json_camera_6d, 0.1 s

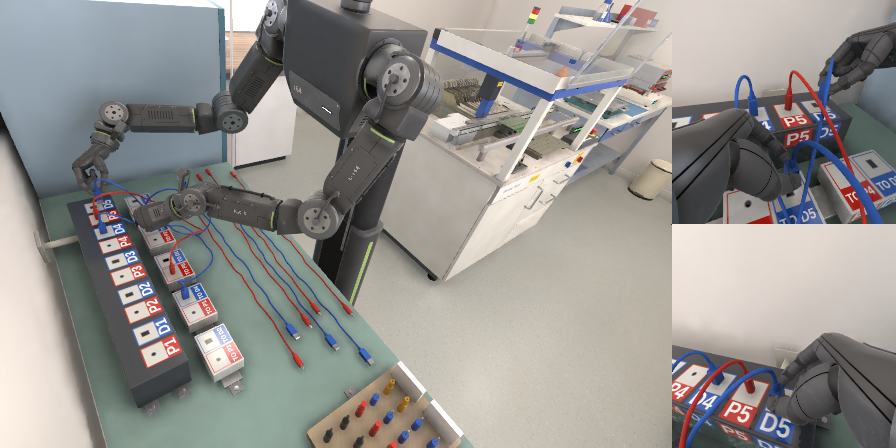R -601 -86 883, 28 95 10, -78 29 -56, 3, tips 12 29 104, 13 52 105, 6 37 54, -9 35 49, -18 34 45. L -491 -20 911, -54 14 83, 78 -29 56, 4, tips 12 -27 104, 13 -51 105, 5 -38 54, -8 -36 48, -18 -35 43. Base. Camera 743, 18 -75 -64
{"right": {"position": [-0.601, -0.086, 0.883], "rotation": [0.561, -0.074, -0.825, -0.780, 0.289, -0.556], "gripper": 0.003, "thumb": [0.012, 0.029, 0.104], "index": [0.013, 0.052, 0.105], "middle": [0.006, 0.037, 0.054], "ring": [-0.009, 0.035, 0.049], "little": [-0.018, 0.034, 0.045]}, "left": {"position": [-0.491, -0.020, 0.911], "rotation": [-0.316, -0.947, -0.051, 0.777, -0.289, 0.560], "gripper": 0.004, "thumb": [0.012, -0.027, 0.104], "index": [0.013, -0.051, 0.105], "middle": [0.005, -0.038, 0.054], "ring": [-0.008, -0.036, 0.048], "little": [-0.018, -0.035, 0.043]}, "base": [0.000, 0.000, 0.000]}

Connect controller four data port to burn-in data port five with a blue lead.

{"right": {"position": [-0.603, -0.085, 0.882], "rotation": [0.560, -0.074, -0.825, -0.780, 0.289, -0.555], "gripper": 0.000, "thumb": [0.013, 0.035, 0.102], "index": [0.014, 0.046, 0.103], "middle": [0.006, 0.037, 0.054], "ring": [-0.009, 0.035, 0.048], "little": [-0.017, 0.034, 0.045]}, "left": {"position": [-0.491, -0.019, 0.912], "rotation": [-0.328, -0.943, -0.057, 0.773, -0.302, 0.558], "gripper": 0.000, "thumb": [0.013, -0.035, 0.103], "index": [0.014, -0.044, 0.103], "middle": [0.005, -0.038, 0.054], "ring": [-0.008, -0.035, 0.048], "little": [-0.018, -0.035, 0.043]}, "base": [0.000, 0.000, 0.000]}
